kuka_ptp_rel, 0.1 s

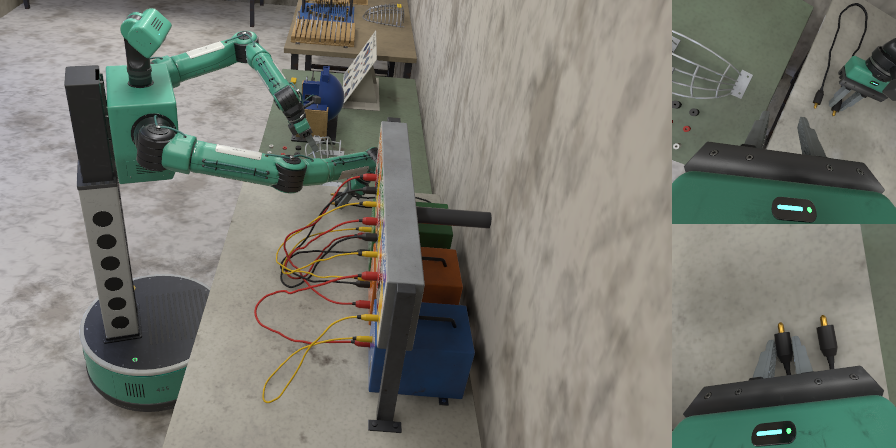R joints 80 19 -91 44 107 -103 -138, 688 -199 15, -48 14 -86, 27 96 0, 24. L joints 101 17 -100 100 70 -74 84, 627 -26 163, 48 -8 -87, -8 -100 5, 43. Torso joints 626. Base. Camera 25 -2019 1287, 28 77 -58, 95 -29 7

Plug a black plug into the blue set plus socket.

R: PTP_REL {A1 -0.01, A2 -0.09, A3 0.01, A4 -0.21, A5 0.02, A6 -0.06, A7 -0.11}
R: GRIP(0.0)
